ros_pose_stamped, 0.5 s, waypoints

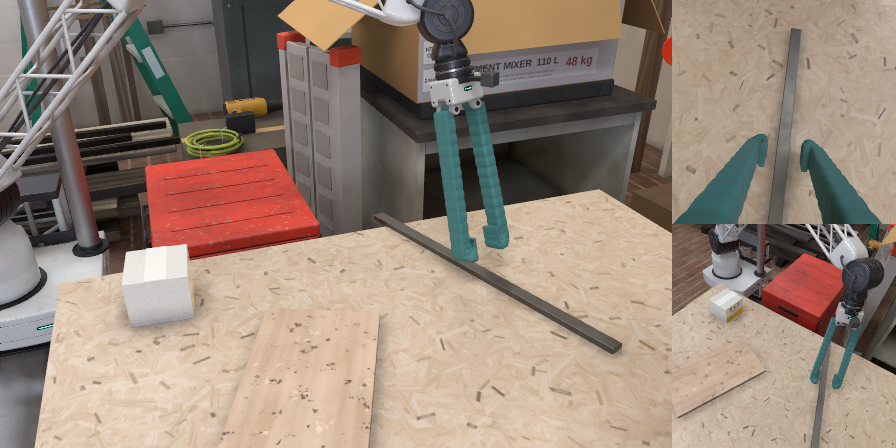R 562 956 791, 28 10 -96, 32 -95 0, 55. Camera 1480 416 1384, -85 24 -47, 29 96 -3
pose: {position: {x: 0.5616, y: 0.9557, z: 0.7906}, orientation: {x: -0.976, y: -0.161, z: -0.146, w: 0.027}}
gripper: {position: 0.0548}

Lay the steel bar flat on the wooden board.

pose: {position: {x: 0.5630, y: 0.9574, z: 0.7461}, orientation: {x: -0.976, y: -0.161, z: -0.145, w: 0.025}}
gripper: {position: 0.0148}
